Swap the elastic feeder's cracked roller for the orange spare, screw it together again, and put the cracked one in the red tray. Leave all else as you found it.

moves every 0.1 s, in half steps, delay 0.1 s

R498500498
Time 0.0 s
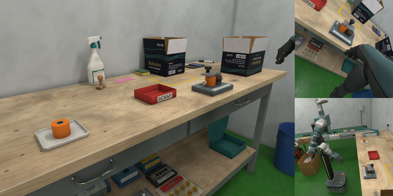C521 R636530420500600500444500583096t515488623i521606624m504606625r487607622l472604602e656514326

B502497504
B508489516
B516479532
B523470546
B528464554
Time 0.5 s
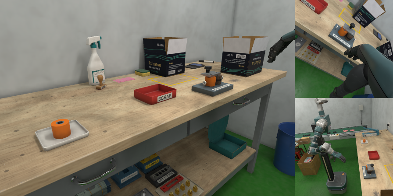C521 R629530432500600500438500578096t515488623i521606624m504606625r487607622l472604602e656514342

B530461558
B529462557
B526467550
B520475539
B512485524
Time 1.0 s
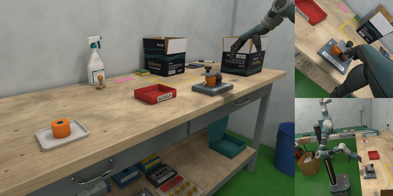C521 R606531464500600500424500565096t515488623i521606624m504606625r487607622l472604602e651515378

R500496492 B504495510
hold
hold
hold
hold
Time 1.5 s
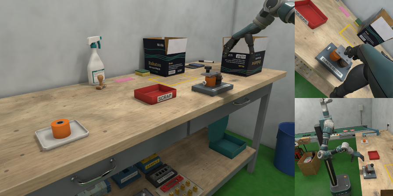C521 R604530464500600500423500563096t515488623i521606624m504606625r487607622l472604602e650514381

hold
hold
hold
hold
hold
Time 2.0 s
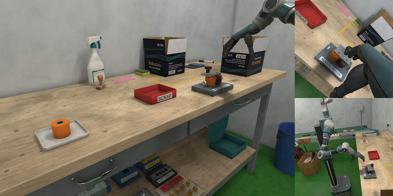C521 R604530465500600500422500563096t515488623i521606624m504606625r487607622l472604602e650514381

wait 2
Ri501500500r500489501l500498501
Ri502500500m501500500r500458494l502476507
Ri502500500m502500500r502437467l506446496
Rm502500500r503450448l507440468
Rl505462455
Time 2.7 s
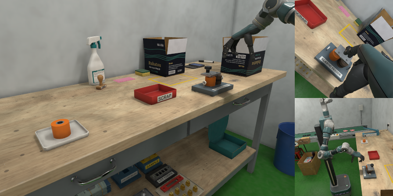C521 R604530465500600500423500563096t515488623i523606624m506606625r489543590l477549597e650514381

Rl501489465
Rl500500486
Ri500498501r500501495l500501494
R491496506500504500500t500506501i500491501m500494500
R482494518500508500500t500511501i500486501m500488500
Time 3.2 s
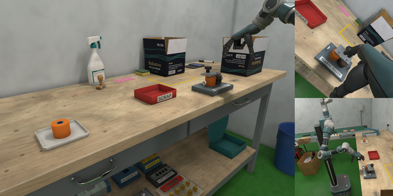C521 R604530466500600500423500564096t515489623i523602625m506605625r490540567l478539560e650515382

R466490539500514500500t500512501i501488500m500488500
R451486556500522500500t500506500i501497500m500489500
R442482569500528500500t500505500i500498500m500495500
R440480569500528500500t500505500i500498500m500499500
R451482556502522500500t500516501i499491500m500495500r500500498l501501498
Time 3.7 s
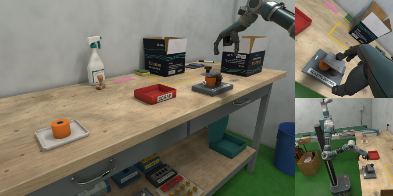C521 R591527481500600499438501578073t515502624i524590626m506591625r490540566l479539560e643514398

R467488536502516500500t500504500i500499500m500498500r500500499l500501500
R481492517t500498500m500499500r500500501
R493496504500504502500r500500501l500500501
hold
hold
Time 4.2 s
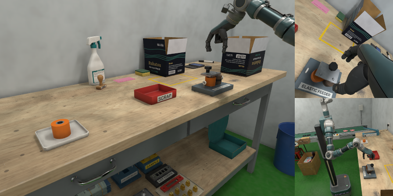C521 R586525487500600500444500583069t515505625i524589626m506589625r490540566l479539560e639513404

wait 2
R501498496
R501498494
hold
R499498494
R499498496
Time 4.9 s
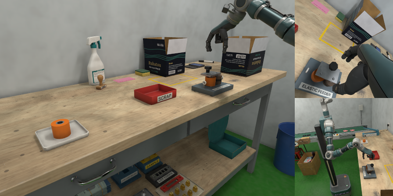C521 R587525486500600500444500583069t515505625i524589626m506589625r490540566l479539560e639514403

hold
R500498498500504500500t500502500i500497500m500497500
R497498503500516500500t500508500i500492500m500491500
R494498508500528500500t500511500i500489500m500489500
R492498508502534500500t500505500i500498500m500498500
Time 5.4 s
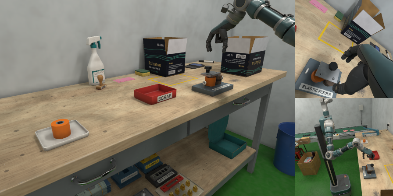C521 R586525487499600500451500587059t515509625i524583626m506583625r490540566l479539560e637514404

R492498508502536498500t501520497i499491499m500491498r500500497l500500498
R492498510500536500500t500502500i500497500m500498500r499500500l500499500
R494500510500536500500t500508499i500493499m500493499r500500499l500500499
R494500508500536500500t499493501i501501500m500502501r500500501l500500501
R494500508500536500500
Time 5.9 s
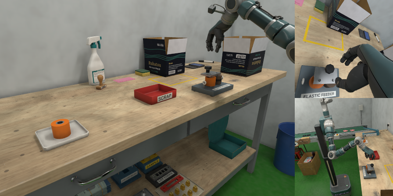C521 R584525490500600500482500598038t515522624i523575625m506575625r490540565l478539559e630517406

R494500508500536500500r500500501
R494502508500536498500t500498500
R495504505500536498500
R495506505500536500500
R495506503500536500500
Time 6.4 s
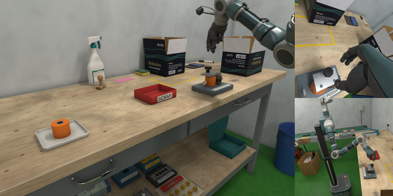C521 R583526493500600500516500599046t515516625i524577625m506578625r490540566l478539560e622519409

R495506503500536500500
R497508503500536498500
R497508503500536498500
R498510502502536500500
R498512500500536500500
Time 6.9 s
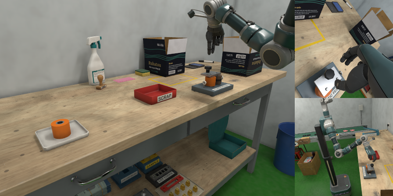C521 R582528494500600500548500588046t515516625i524577625m506578625r490540566l478539560e612520412

R498512500500536500500
R498514500500536500500
R500516498500536500500
R500516498500536500500
R499518496500536498500
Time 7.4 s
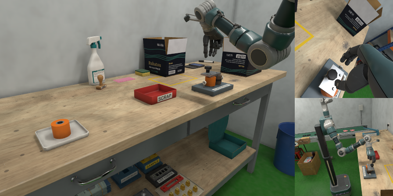C521 R581533495499600500574500567046t515516625i524577625m506578625r490540566l478539560e602520413

R499518496500536498500
R501518496500534500500
R502518498500534500500
R502516498500534500500
R500514498502530500500e458496503
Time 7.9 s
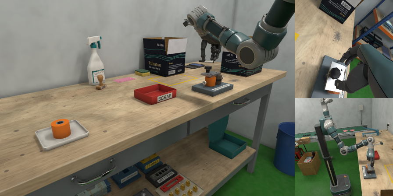C521 R581538495500600500592500540046t515516625i524577625m506578625r490540566l478539560e593519415

R499508496502518500500e467498499
R499502496500506500500
hold
hold
hold
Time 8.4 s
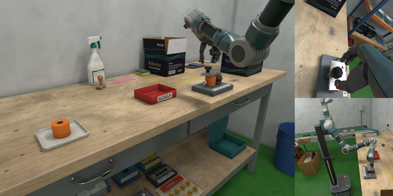C521 R581540495500600500596500529046t515516625i524577625m506578625r490540566l478539560e589519414

R499500496
R501508496
R501518494500502500500e488504490
R501524496e481506488
R499524496t500503500i500498500m500497500e483506489
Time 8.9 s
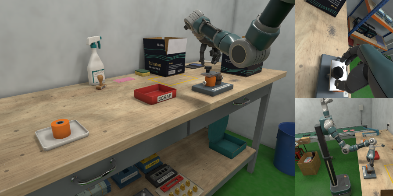C521 R581543495500600500596500528046t515516625i524577625m506578625r490540566l478539560e587520413

R501520496t500509500i500492500m500491500e492504494
R501516496t500512500i500488500m500488500
R501510496t501504499i499498500m500498499
Rt501512497i499496499m500495498r500500498l501500498
Rt502522493i498491497m500491496r500500497
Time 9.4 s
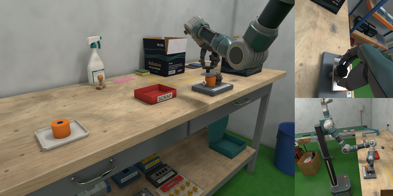C521 R581547495500600500596500528031t515524624i524570625m506570625r490540566l478539560e586521411

Rt502527491i499487496m500488495r500500497l501500497
Rm500488496r500500497
R502498498i498487497m500487496r500500497l501500497
Ri498487497r500500497
Rr500500497l500500498
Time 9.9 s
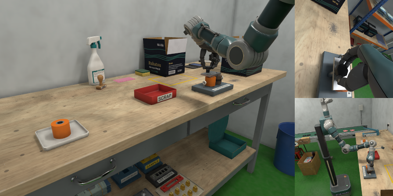C521 R581547495500600500596500528027t515526624i524569625m506569625r490540561l479539555e586521411

R500498498500492500500r500501497l500500498
R502500498500456500500
R502500498502418500500r500501498l500501498
R501498496502398502500
R502500498500392502500e609512465
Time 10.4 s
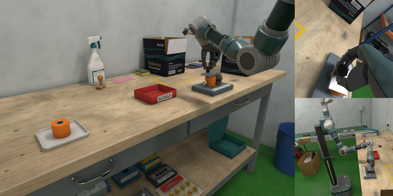C521 R581547495500600500571500570027t515526624i524568625m506568625r490541557l479540552e599525405

R502500498500390500500m499488496r499501499l500501499
R501498496500392500500
R501500496500392502500
R501500496500392502500r500502499l500501499
R501498496500392502500
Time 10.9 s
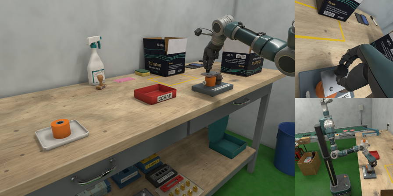C521 R581547495501600499480501598027t515526624i524569625m505568625r490542556l478541551e627521402

R501498496500392502500
R501498496501392504500
R501500496501392504500e531442557
R499498496500394502500
R499498496500392502500
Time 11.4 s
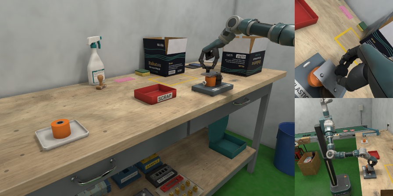C521 R581547495501600500407501538027t515526624i524568625m505568625r490543556l478542551e640505415

R499498496500392502500
R497498497500392502500
R497498497500392500500
R497498497500392500500
R497498497500392500500t501526492
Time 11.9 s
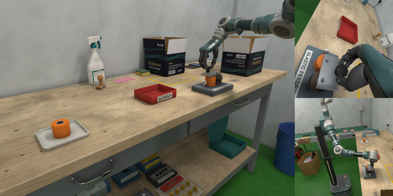C521 R582547495500600500418500443027t515526624i524568625m505568625r490543556l478542550e624493435

R497498497502394500500
R497498497502394500500
R497496495500400500500
R497496495500434500500
hold
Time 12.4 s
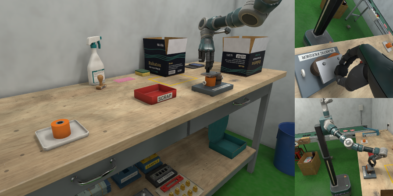C521 R582547495500600499488499401027t516526624i524569625m505568625r490543556l478542550e603484444

hold
R499498494
Rt499525491
hold
Rt499520494i498489497m501490497
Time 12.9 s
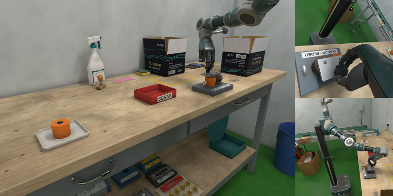C521 R582547495500600500490500400027t515527624i524569625m505568625r490543556l478542550e603484444

Rt500508498i499496499m500496499
R499498494502502500500t501500500i500501500m499500500
R499498494500512500500t500499500i500501500m499501500
R499498494500528500500t500498500i500501500m500502500
R499498494500558500500t500498500i500502500m500502500
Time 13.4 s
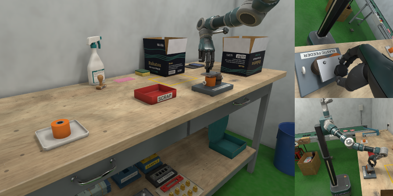C521 R581547495500600500480499402031t515524624i524571625m505570626r490543556l478542550e604485444

R503500493502590500500t500494500i500505500m500505500r500499501l500500501
R505500493500606500500t500493500i500505500m501504500r500498504l500498504e598534461
R505498493500610500500t500496500i500503500l501497504
R503498493500610500500r500499506l501499503
R501498494500612500500i499499500l501498503
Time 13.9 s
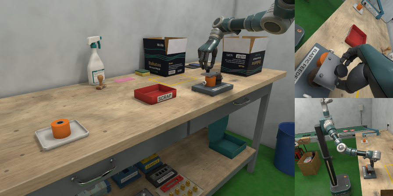C521 R582547495501600500411501455043t515518624i524576625m506575626r490541560l478540555e629493433

R499498494500612500500r500500504e581534424
R501498496500610502500l501499503
R501498496502606502500r500500502
R501498496502602500500e533532437
R499498496500600500500r500499501l500501501
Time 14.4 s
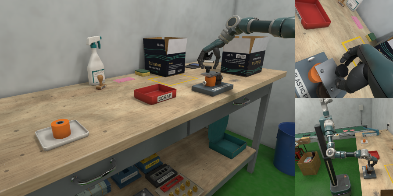C521 R581547494500600500413501550042t515518624i523575625m506575626r490541565l479538558e645501414

R498500498500600500500r500499501e487546454
R498500498500602500500l500501501
R498500498500606498500l500500501
R498500498500608498500
R498498498502610498500
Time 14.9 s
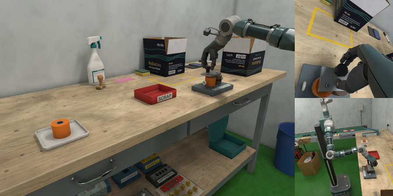C521 R582547495499600499490500600042t515518624i523575625m506575626r490540566l479539560e634515405

R498498498500610498500
R497498497500610498500
R497500497497610497500
R497500497497610497500
R497498497498608498500t500505500i500494500m500494500
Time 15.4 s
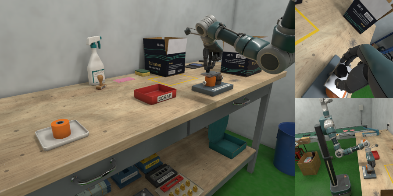C521 R582547495499600500579501561042t515518624i523575625m506575626r490540566l479539560e604522410

R497498497500602498500t500511500i500489500m500489500
R499498496500586498500t500504500i500498500m500498499e404468538
R499498496498550498500t500509498i500497499m500496498r500501498l500500498e431478522
R497498495498504498500t502515496i499495498m500494497r500500497l501500497e465498498
R499498494500448500500t502516496i499492498m500491497r500500497e500526463
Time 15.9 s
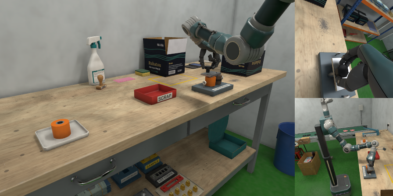C521 R581547495500600500600500509029t515526624i524569625m506570625r490540564l479539558e584518415

R501496496500406500500i499491498m500490497r500500497l501501497
R501496496502388500500r500500497
R501496496502386500500r500500497l500500498
R501496496500386500500t499515496m500492498r500500497l500500498
R500496498500386500500e618496477
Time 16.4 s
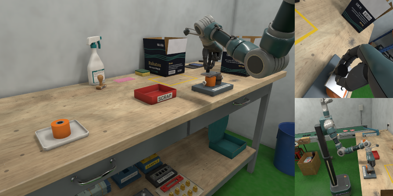C521 R581547495500600499551500586028t517525624i524569625m506568625r490540560l479540554e604526402

R499496496502386502500r500501497l500501498e632476493
R501496496500386502500
R501496496500386502500
R501498496500388502500t498515496r499501499l500501499
R501496496500388502500
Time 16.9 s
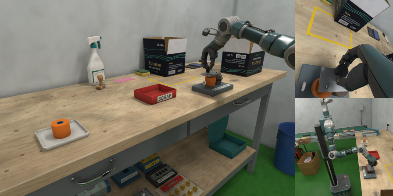C521 R581547495501600500452500587028t516526624i524569625m506569625r490541557l479541552e634516404

R501496496498386502500e542436558
R502496498498386502500r500502499
R502496498498386502500
R500496498498386502500
R500496498498386502500
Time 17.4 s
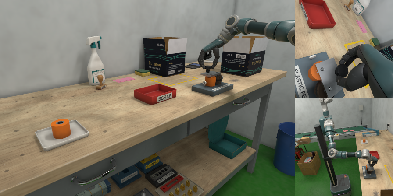C521 R581547495501600500400501502028t515525624i524568625m506569625r490543556l478541551e636501422

R500496498500388502500
R500496498500388502500
R497496497500386500500
R497496497500388500500
R498494498500398500500
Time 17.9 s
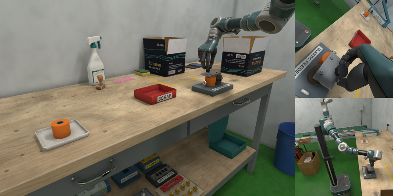C521 R582547495500600501446500416028t516525624i524568625m506568625r490543556l478541551e614489440

R499494496500408500500
R499494496500436498500
R499494496500470498500
hold
hold
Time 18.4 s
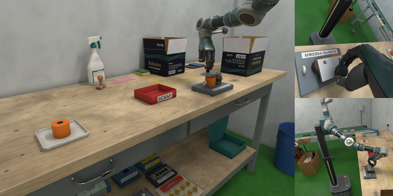C521 R582547495500600500491500400028t517526624i524569625m507569626r490543556l478541551e602484444

R501498494500500500500
hold
hold
Rt497515496
R501498494
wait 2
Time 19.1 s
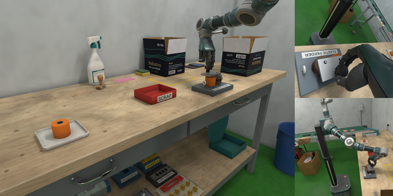C521 R582547495500600499491499400028t516526624i524568625m506569626r490543556l478541551e602484444

hold
R499496494t498513497i499493498m500493497
R497494495502504500500t499506499i500497499m500497499
R497494495502514500500t500499500i500501500m500500501
R499494494500530500500t500499500m500501500
R499496494500562500500t500498500i499501500m500501500
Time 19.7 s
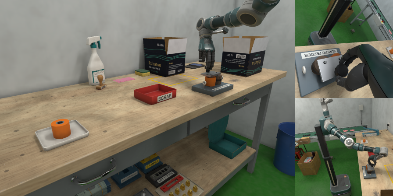C521 R581546495500600500484500401031t516524624i524570625m507570626r490543556l478541551e604485444

R501500494500592500500t500498500i500502500m500502499
R505500493500608500500t500497500i500504500m500504500e600532461
R506498492500612500500t500495500i500504500m500505500r500498503l500499502
R505496493500612500500r500499503l500498505
R501498494500612502500t500498500r500498506l500499504
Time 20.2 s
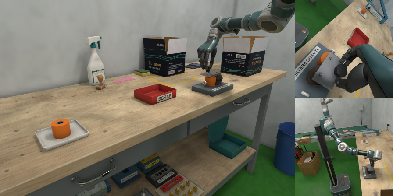C521 R582547495501600500414501449040t515519624i524574625m507575626r490542558l478541553e629493432

R499498494500610502500r500499504e577536425
R501498496500610500500l501500502
R501498496500606500500r500500502
R501498496500602500500r500500502e531530440
R501500496500600500500r500500502l500500502
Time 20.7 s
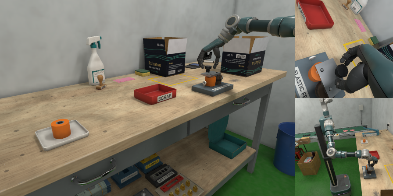C521 R581546495501600499410501543042t515518624i524575625m507576626r490541563l479540557e645501414

R499500496502600500500r500500502e486548454
R498500498502602500500r500500502
R496500499500606500500
R498500498500608498500l501499501
R498500498500610498500
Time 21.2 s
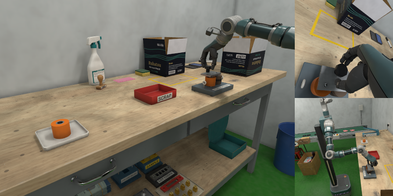C521 R582546495499600500482500598042t515518624i524575625m507576626r490541566l478540559e634516405

R498500498500610498500
R497500497498610498500
R497500497498610498500
R497500497497610497500i500499500m500498499e383494543
R497498497497608497500t500506500i500494500m500493499
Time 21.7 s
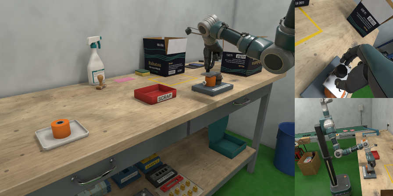C521 R582547495499600501574500567042t515518624i524575625m507576626r490541566l479539560e604522410

R498496498498604498500t500511500i500490500m500489500
R497498497498582498500t500504500i500498500m500498500e397472534
R499498494498544498500t501508498i499498499m499498499r500500498l500501498e429482514
R496498493500494500500t503514496i499496498m499495497r500500497l500500497e466504487
R501498496500438500500t502514496i499493498m499492497l501500497e509530457
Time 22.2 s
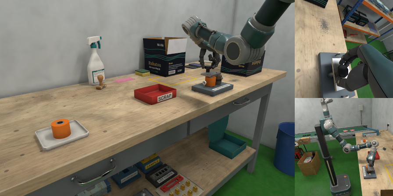C521 R581547495500600500600500507030t515525624i524570625m506570625r490541565l479539559e584518414

R501496496500400500500t501514497i499491498m500491497r500500497l501500497
R501496496502388500500r500500497
R501498496502386500500t499514497l500500498
R501496496500386500500m500493498r500500497l500500498
R501496496500386500500e629490483
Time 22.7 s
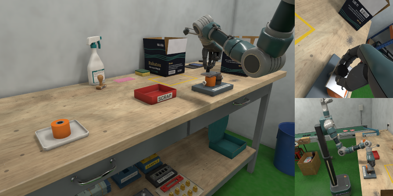C521 R581547495500600500556500583028t517526624i523569625m506569624r490540561l479539555e605526401

R501498496502386502500t498514496r500501497l500501498
R501498496500386502500
R501498496500388502500
R501498496500388502500r499501498l500501499
R501498496500386502500
